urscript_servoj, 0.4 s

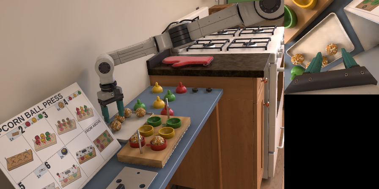R joints 24 72 -86 48 -106 81 -122, 949 58 72, 0 0 -100, 54 84 0, 62. Torso joints 492. Base. Camera 388 1077 598, 36 -86 -36, -93 -33 -14
servoj([0.4104, 1.2529, -1.5023, 0.8445, -1.8570, 1.4094, -2.1279])
rq_move(86)
set_torso([0.492])
set_base([0.000, 0.000, 0.0000])

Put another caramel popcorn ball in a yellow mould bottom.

servoj([0.3788, 1.2141, -1.5110, 0.7696, -1.8653, 1.3589, -2.1643])
rq_move(103)
